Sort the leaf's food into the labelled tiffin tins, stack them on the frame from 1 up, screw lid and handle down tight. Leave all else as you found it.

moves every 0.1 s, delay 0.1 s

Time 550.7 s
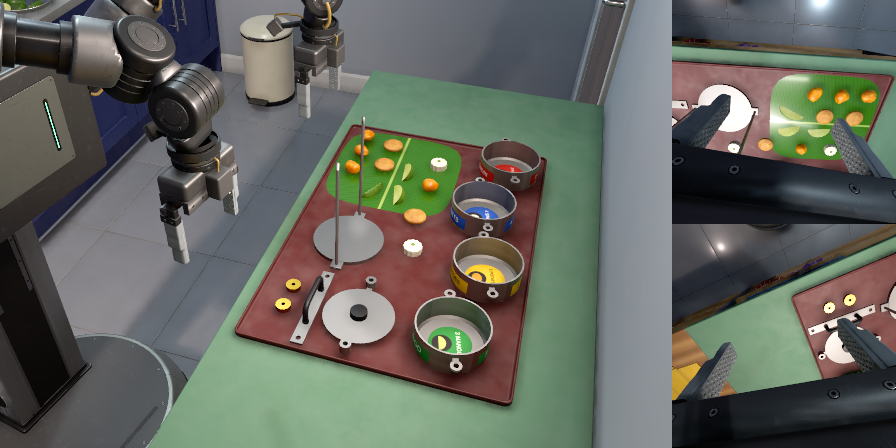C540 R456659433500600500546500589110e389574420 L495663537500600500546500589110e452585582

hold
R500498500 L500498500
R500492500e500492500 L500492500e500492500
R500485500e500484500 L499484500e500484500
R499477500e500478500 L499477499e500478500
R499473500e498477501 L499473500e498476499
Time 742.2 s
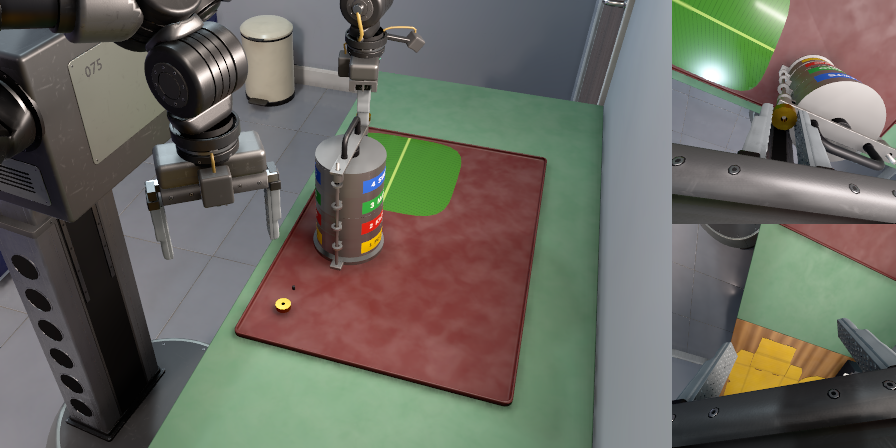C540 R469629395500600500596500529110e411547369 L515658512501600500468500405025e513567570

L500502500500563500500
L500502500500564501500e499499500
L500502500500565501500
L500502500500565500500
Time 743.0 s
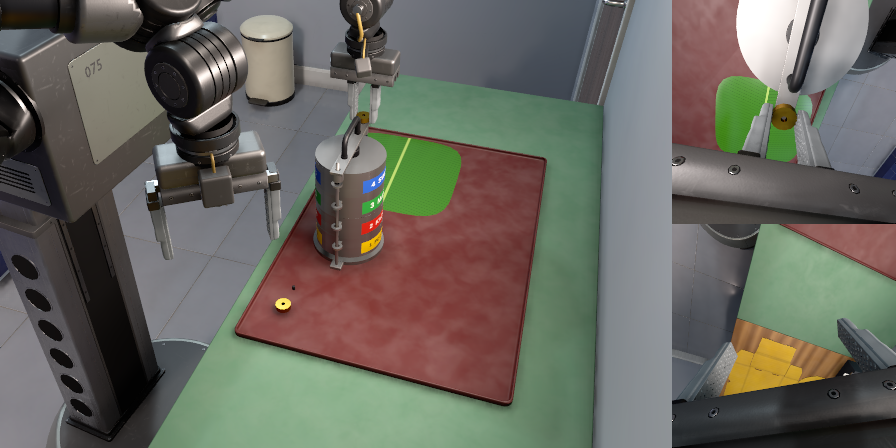C540 R469629395500600500596500529110e411547369 L515658512501600500414501551025e513566570

L500502500501565501500
L500502500500564500500
L500502500500559500510e500500500
L500502500500539500507
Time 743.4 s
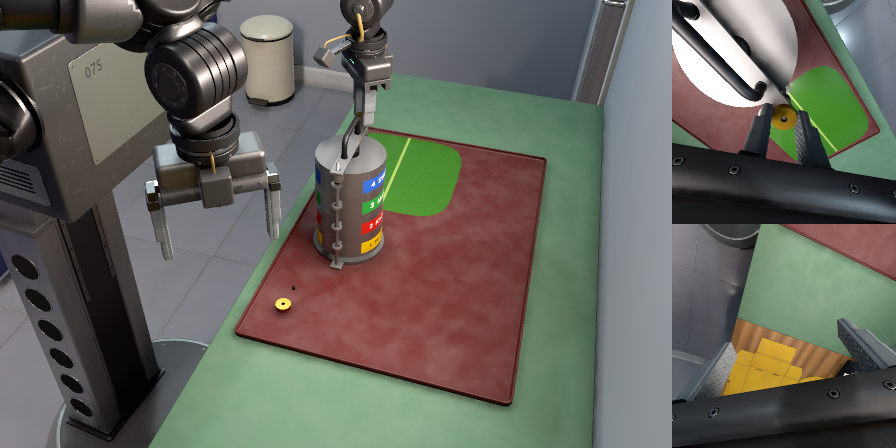C540 R469629395500600500596500529110e411547369 L515658512501600500487500599024e512565569

L500501500
L500499500500503500500
L500499500500496500500
L499500500500475500500
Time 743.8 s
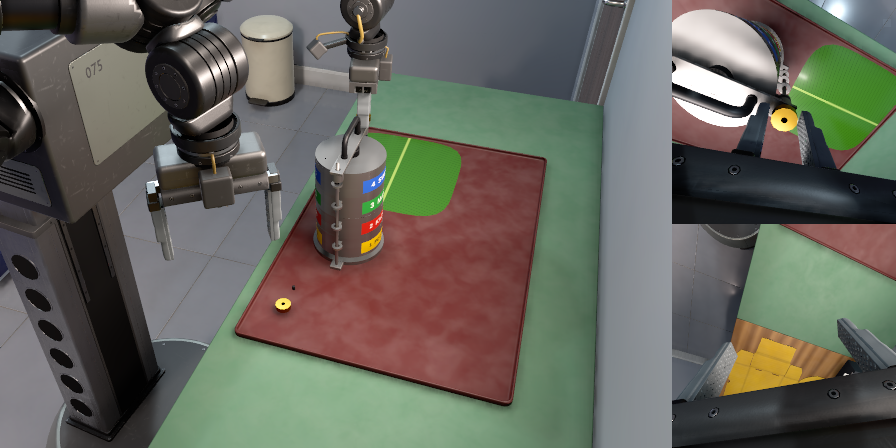C540 R469629395500600500596500529110e411547369 L515658512501600500510500599032e512565569

L499500500500453500500
L500500500500439500500e500500500
L500500500500437500500
L500500500500437500500
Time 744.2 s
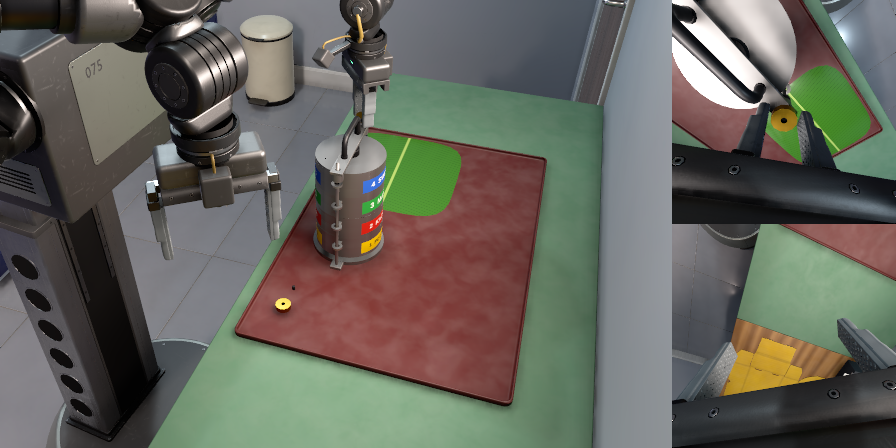C540 R469629395500600500596500529110e411547369 L515658512500600500447500585032e513566569

L500500500500437500500e501500501
L500499500500437500500
L500499500500437500500e499499500
L500500500500437500500
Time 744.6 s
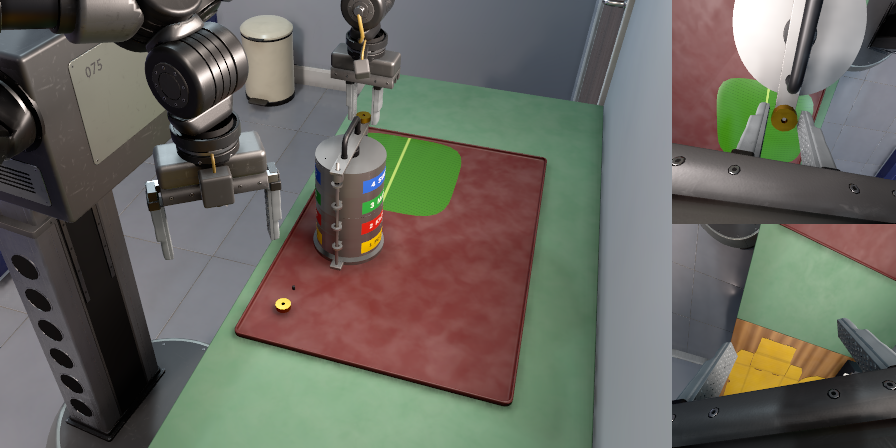C540 R469629395500600500596500529110e411547369 L515658512500600500401500513032e513566569

L500500500500437499500
L500500500500437499500e500499500
L500500500500437500500
L500499500500436500500
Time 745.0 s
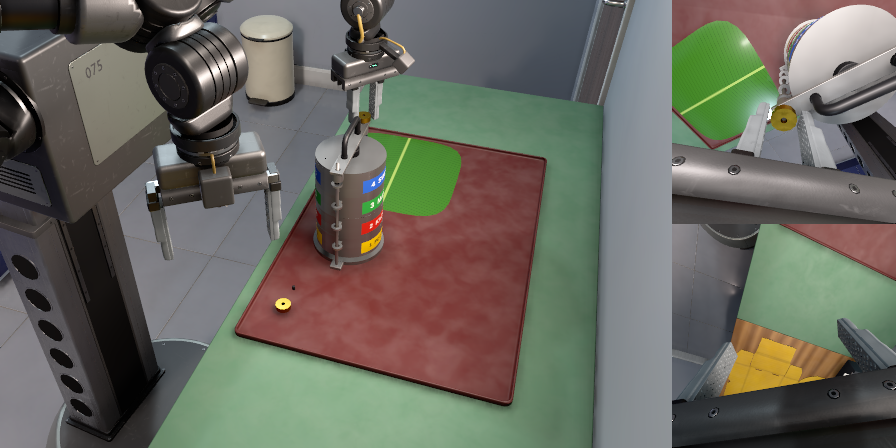C540 R469629395500600500596500529110e411547369 L515658512500600500428500431032e513566569

L499500500500437500500e500501501
L500500500500436499500
L500500500500437500500
L500499500500438500500e500500500
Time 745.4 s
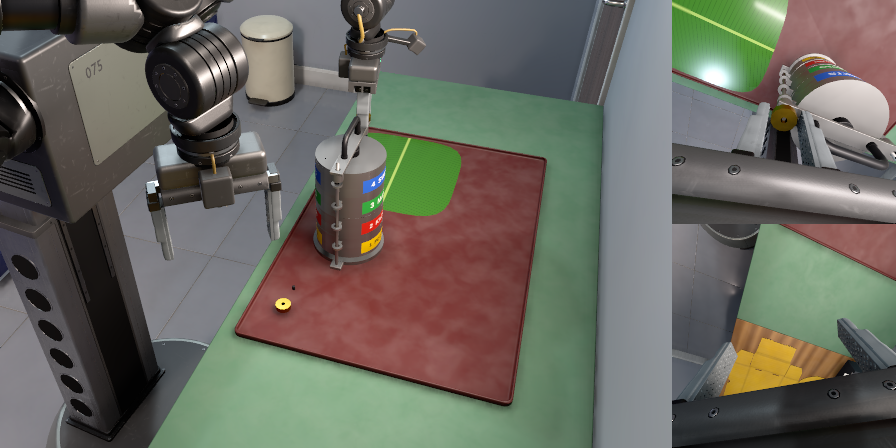C540 R469629395500600500596500529110e411547369 L515658512500600500508500400032e513567570

L500500501500437500500
L500500500500437500500
L499500500500436500500e501500500
L500500500500436500500
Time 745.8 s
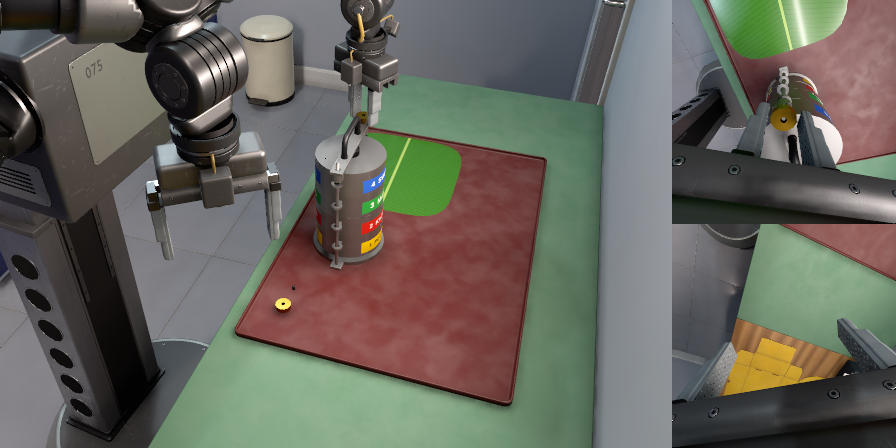C540 R469629395500600500596500529110e411547369 L515658512500600500583500444032e513567570

L500500500500438500500
L500500500500437500500e500500500
L500500500500437500500
L499499500500437500500
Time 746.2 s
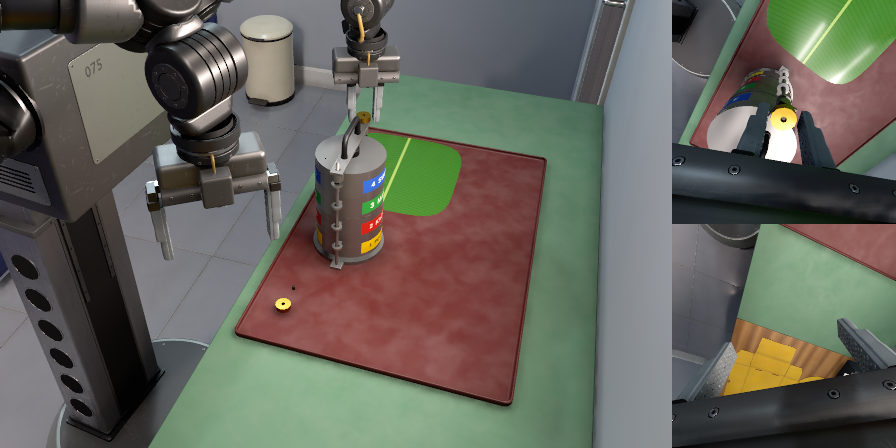C540 R469629395500600500596500529110e412546369 L515658512500600500596500529032e514567570

L499500500500441500500e500500500
L500500500500462500500
L500500500500484500468
hold
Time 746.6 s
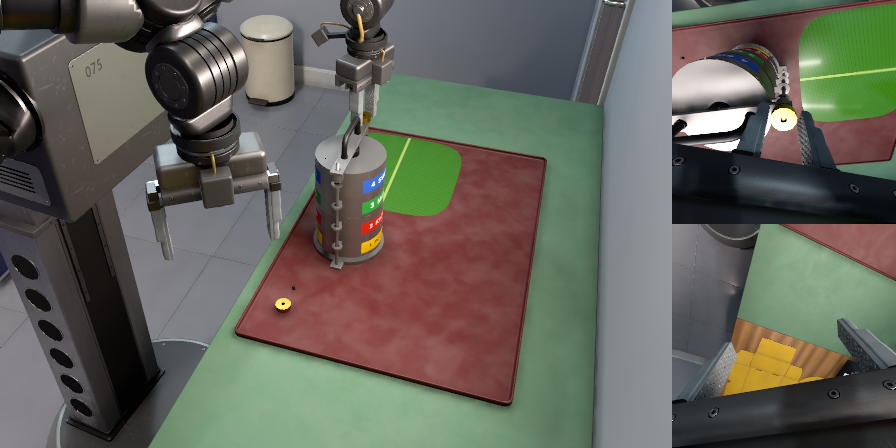C540 R469629395500600500596500529110e412547369 L515658512500600500557500582032e514567570

hold
hold
hold
hold
L500500500500525500500
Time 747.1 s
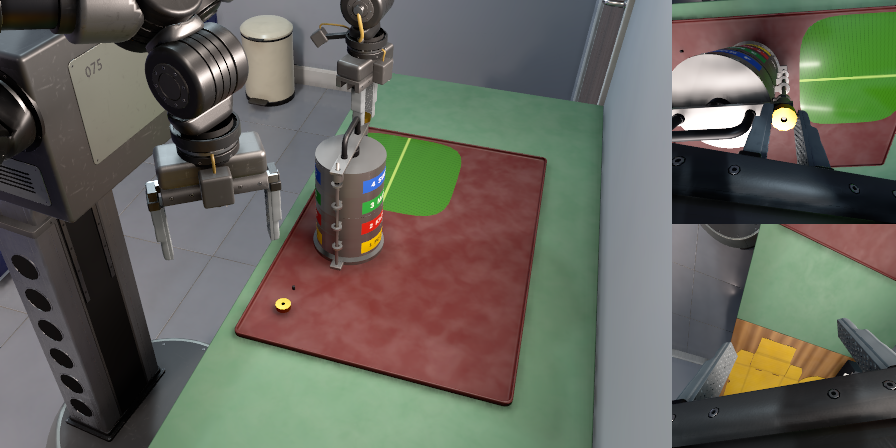C540 R469629395500600500596500529110e412546369 L515658512500600500556500583024e514567570

L500500500500550500500
L500500500500563500500e499499500
L500500500500563500500
L500500500500564500500e498497499
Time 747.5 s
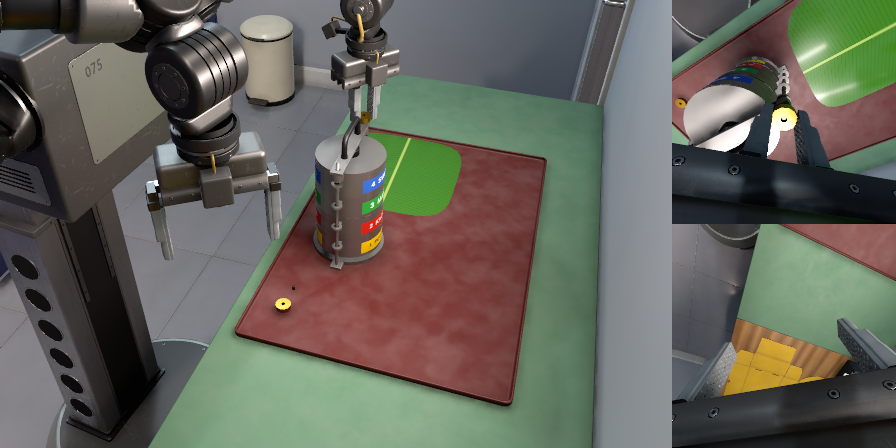C540 R469629395500600500596500529110e411547369 L515658512500600500595500530024e514567570

L500500500500563500500
L500500500500563500500
L500500500500564500500e499499499
L500500500500564500500
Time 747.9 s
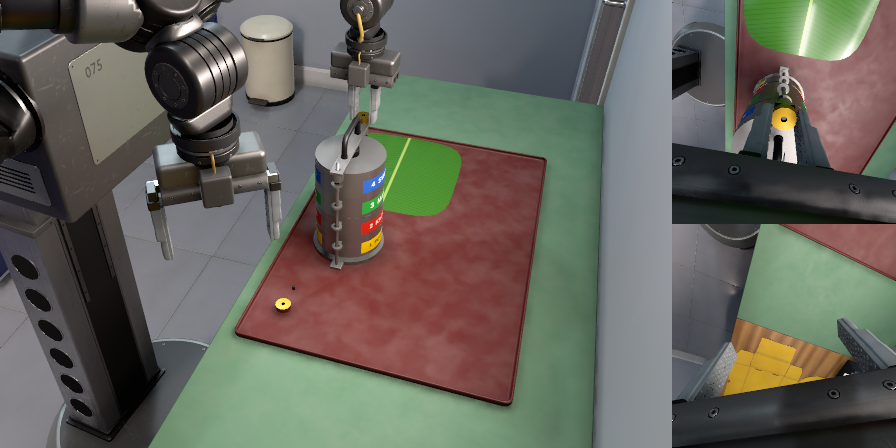C540 R469629395500600500596500529110e411547369 L515658512500600500583500445024e513567570

L500500500500563500500
L500500500500564500500e499498499
L500500500500564500500
L500500500500564500500
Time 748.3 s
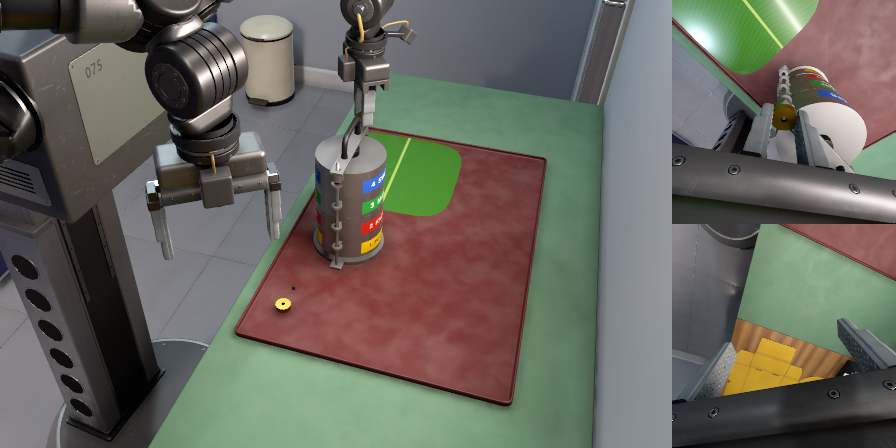C540 R469629395500600500596500529110e411547369 L515658512500600500508500400024e513566570

L500500500500563500500e499499498
L500500500500563500500
L500500500500564500500
L500500500500563500500e500499499
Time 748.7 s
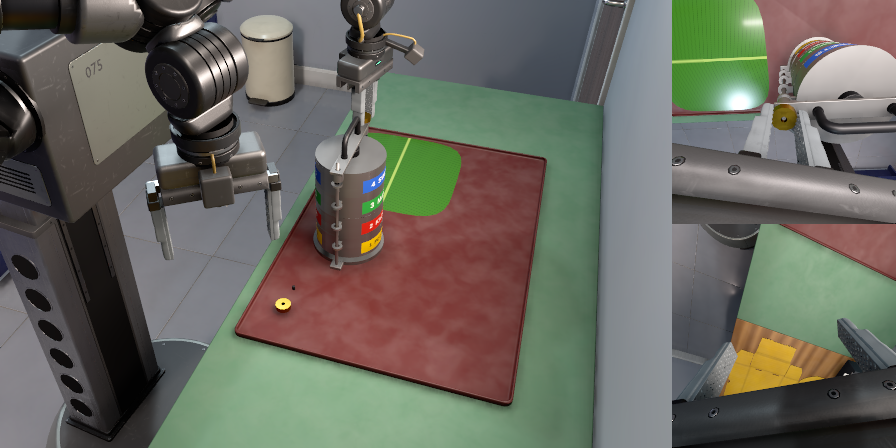C540 R469629395500600500596500529110e411547369 L515658512500600500427500431024e513567570

L500500500500563500500
L500500500500564500500
L500500500500563500500e499498499
L500500500500563500500
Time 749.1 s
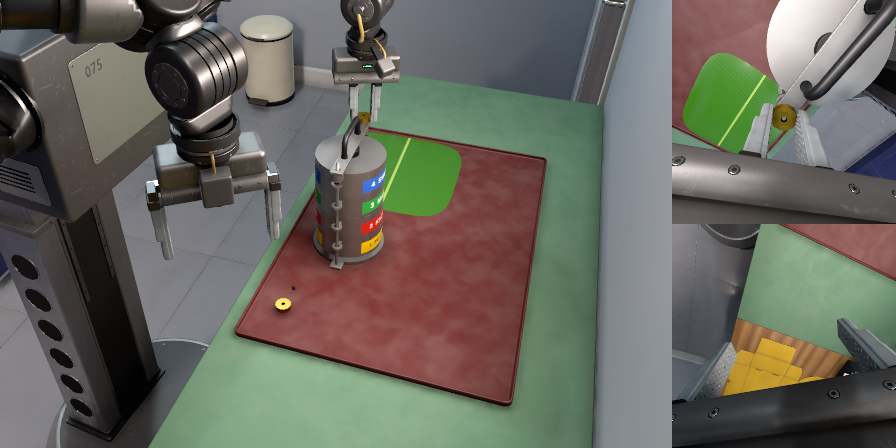C540 R469629395500600500596500529110e412546369 L515658512500600500401500514024e513566570

L500500500500564500500
L500500500500563500500e499499499
L500500500500564500500
L500500500500564500500
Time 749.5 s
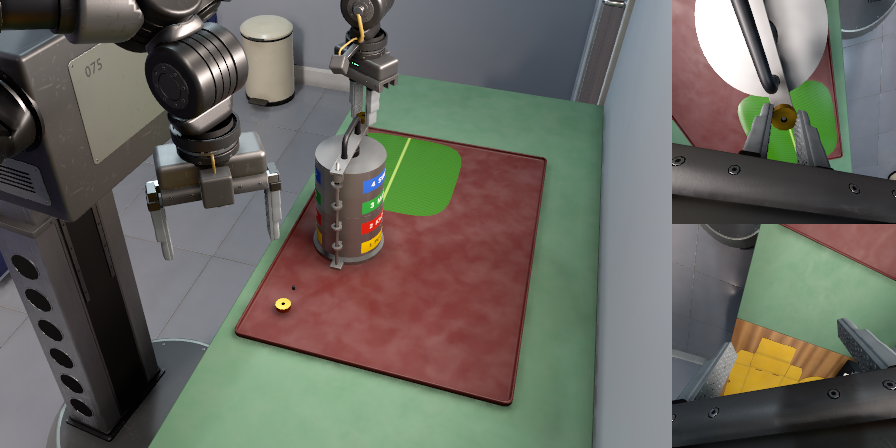C540 R469629395500600500596500529110e412547369 L515658512500600500448500586024e513565569

L500500500500560500510e499498499
L500500500500538500507
L500500500500516500500
hold
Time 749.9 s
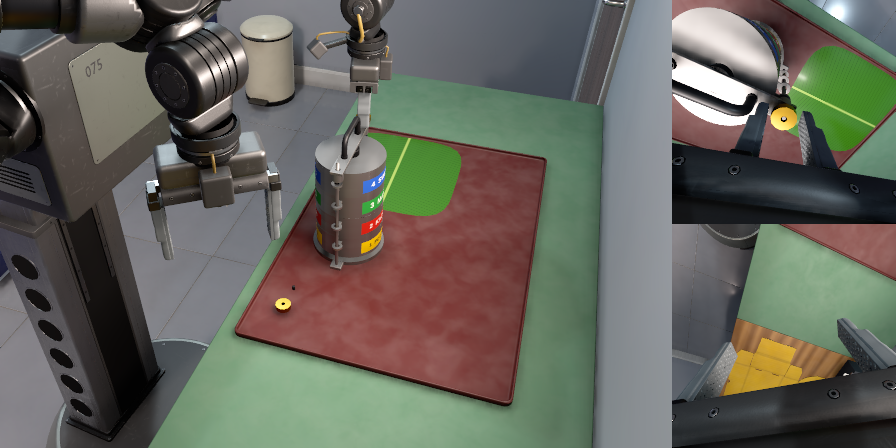C540 R469629395500600500596500529110e412546369 L515658512500600500514500599031e512565569

L500500500500496500500
L500500500500475500500
L500500500500452500500
L500500500500438500500e500500500
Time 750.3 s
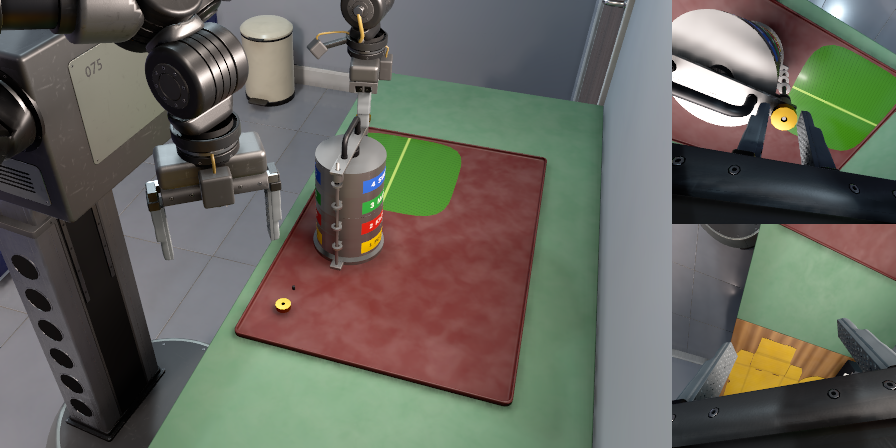C540 R469629395500600500596500529110e412546369 L515658512500600500493500600031e513566569

L500500500500436500500
L500499500500436500500
L499500500500437500500e500501500
L500500500500437500500
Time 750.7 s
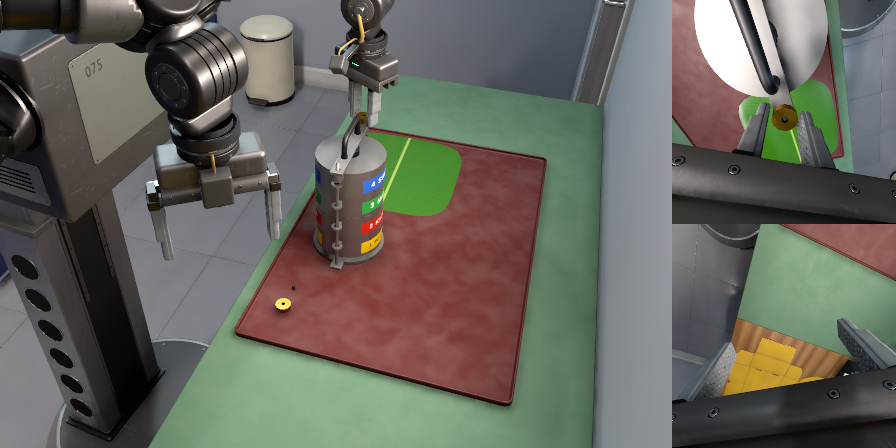C540 R469629395500600500596500529110e411547369 L515658512500600500418500557031e513566569

L500500500500437500500
L500499500500436500500e500500500
L500500500500436499500
L500499500500437499500
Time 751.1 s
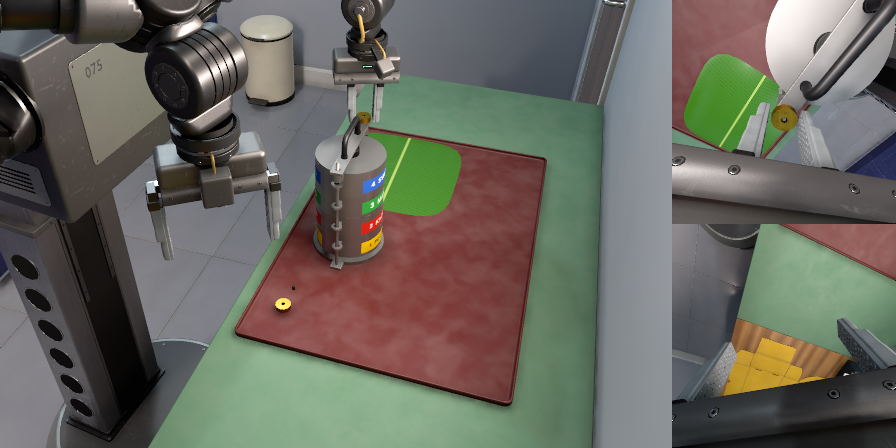C540 R469629395500600500596500529110e411547369 L515658512500600500404500471031e513566569

L499500500500437500500e500500501
L499500500500436500500
L500500500500437500500
L500500500500436500500e500500501
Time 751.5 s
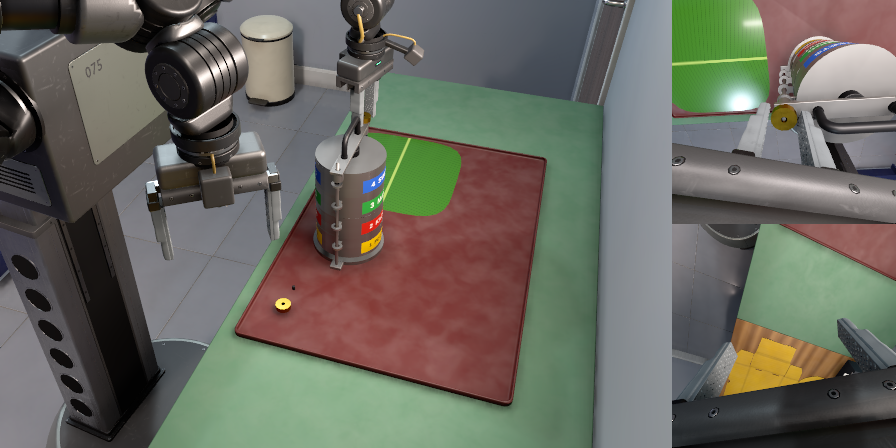C540 R469629395500600500596500529110e411547369 L515658512500600500462500407031e513567570

L500500501500436500500
L500499500500437500500
L500499500500437500500e500500500
L500500500500435500500
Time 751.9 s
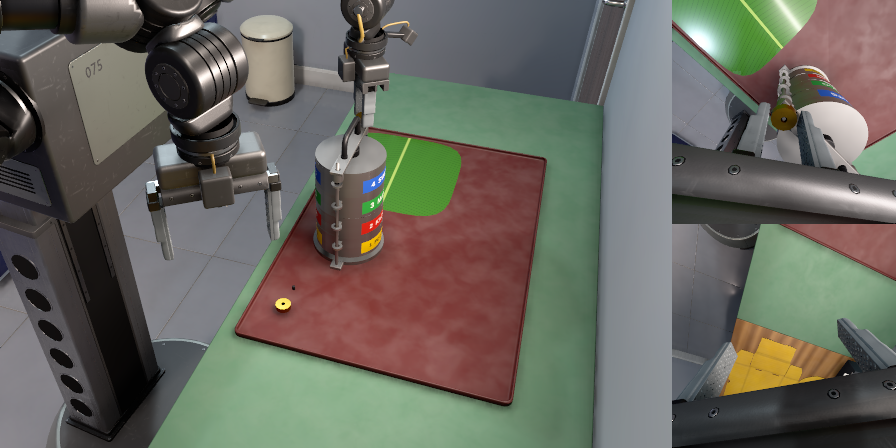C540 R469629395500600500596500529110e411547369 L515658512500600500549500413031e513567570

L500500500500436500500
L499500500500437500500e500500499
L500500500500437500500
L500500500500436500500
